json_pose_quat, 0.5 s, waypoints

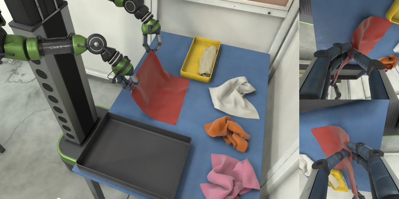R 343 -94 164, 19 13 -97, -98 5 -18, 0, tips 0 -6 145, 12 3 146, -12 4 146. L 344 162 164, 19 -30 -93, 97 23 12, 0, tips 0 5 146, 12 -4 146, -12 -4 148. Base. Camera 678 -722 892, -24 61 -75, 93 37 0
{"right": {"position": [0.343, -0.094, 0.164], "rotation": [0.114, -0.687, 0.717, -0.018], "gripper": 0.000, "thumb": [0.000, -0.006, 0.145], "index": [0.012, 0.003, 0.146], "middle": [-0.012, 0.004, 0.146]}, "left": {"position": [0.344, 0.162, 0.164], "rotation": [0.172, 0.618, 0.765, -0.058], "gripper": 0.000, "thumb": [0.000, 0.005, 0.146], "index": [0.012, -0.004, 0.146], "middle": [-0.012, -0.004, 0.148]}, "base": [0.000, 0.000, 0.000]}

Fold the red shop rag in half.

{"right": {"position": [0.331, -0.095, 0.157], "rotation": [0.112, -0.689, 0.716, -0.013], "thumb": [0.000, 0.016, 0.133], "index": [0.012, -0.014, 0.137], "middle": [-0.012, -0.011, 0.137]}, "left": {"position": [0.332, 0.162, 0.158], "rotation": [0.170, 0.618, 0.765, -0.063], "thumb": [0.000, -0.019, 0.131], "index": [0.012, 0.013, 0.137], "middle": [-0.012, 0.016, 0.136]}}
